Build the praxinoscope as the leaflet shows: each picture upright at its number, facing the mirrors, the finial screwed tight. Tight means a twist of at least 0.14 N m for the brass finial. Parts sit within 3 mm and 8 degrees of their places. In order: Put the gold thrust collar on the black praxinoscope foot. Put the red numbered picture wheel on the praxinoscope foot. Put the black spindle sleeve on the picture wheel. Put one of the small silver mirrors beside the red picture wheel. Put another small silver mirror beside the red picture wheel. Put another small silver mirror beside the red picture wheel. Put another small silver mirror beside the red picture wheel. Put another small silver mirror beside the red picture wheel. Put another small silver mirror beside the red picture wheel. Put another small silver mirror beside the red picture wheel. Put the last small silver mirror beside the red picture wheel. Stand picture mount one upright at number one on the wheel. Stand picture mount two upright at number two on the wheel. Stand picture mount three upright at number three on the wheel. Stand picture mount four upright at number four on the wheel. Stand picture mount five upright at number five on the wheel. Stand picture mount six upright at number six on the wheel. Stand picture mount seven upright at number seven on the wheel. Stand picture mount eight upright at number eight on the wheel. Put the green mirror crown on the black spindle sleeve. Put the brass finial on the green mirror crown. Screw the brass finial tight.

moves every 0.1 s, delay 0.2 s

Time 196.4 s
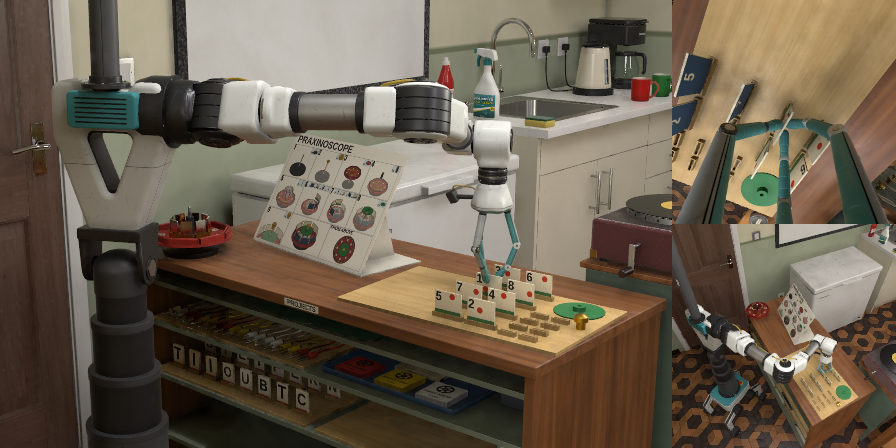C514 R578666788500600500565500576006t500492700i507505700m491506699e532567711

R494441502t500502499i499499499m502498499e498502494
R488433506500499500500t500507497i493496497m506496496e499502497
R471441518500497500500t500511496i487493495m511493494
R453458529499495500500t500513495i485491494m514491493
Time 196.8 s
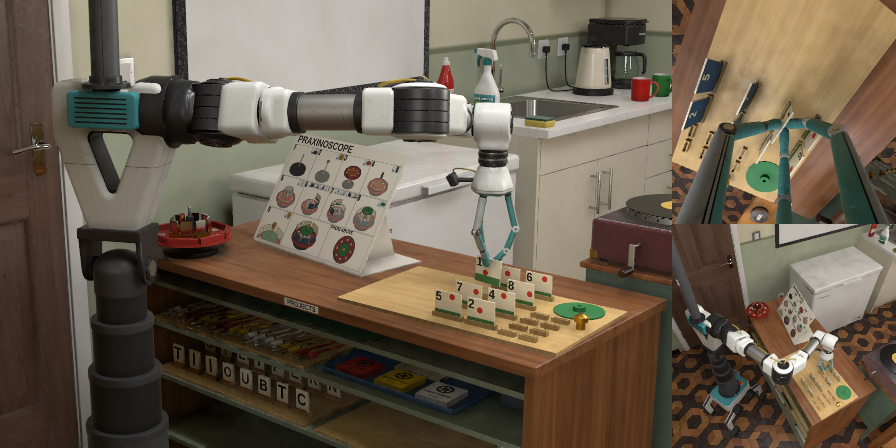C514 R578655788500600500565500576004t500490700i508505699m495504700e531566709

R439476539499494500500
R432487544499493500500
R430493546500493500500t500511496m513491494
R429496547500492501500
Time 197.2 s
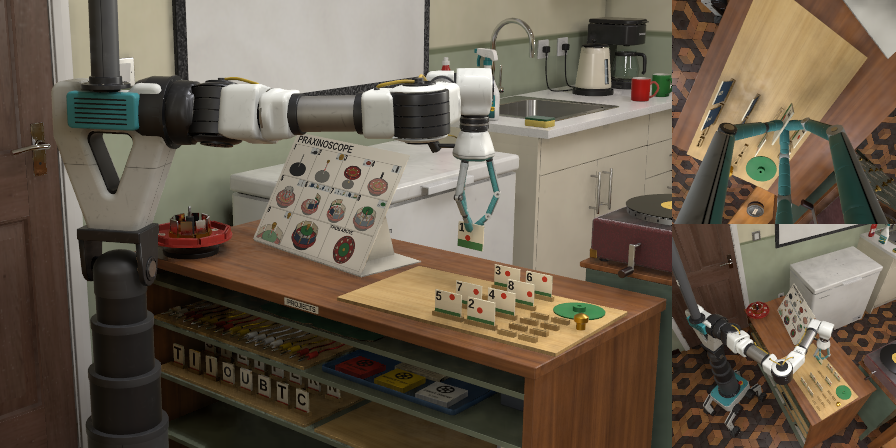C514 R566640796500600500562500578000t500492699i505504698m496503699e531567710

R429497547500492501500
R428497547500492501500
R429497547500493501500
R429497548500493501500
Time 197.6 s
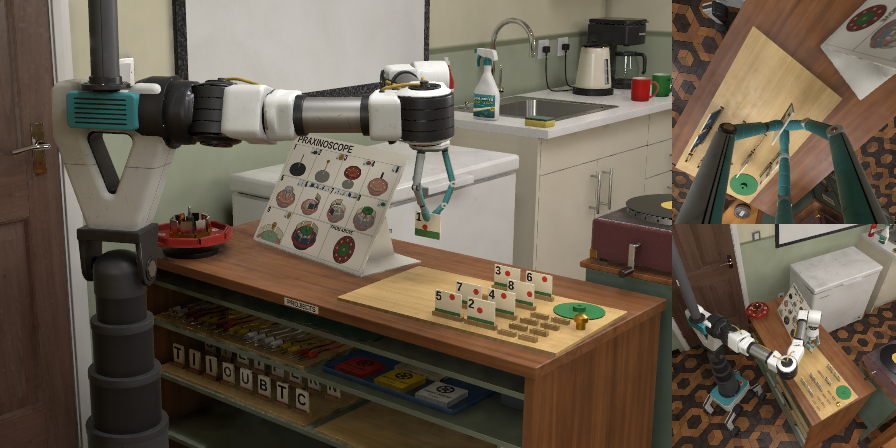C514 R545638811501600500555500583000t500492699i505504698m496503699e535569720

R429497548500493500500
R429497548501493500500e501514564
R429497548501492500500
R430497548501492501500
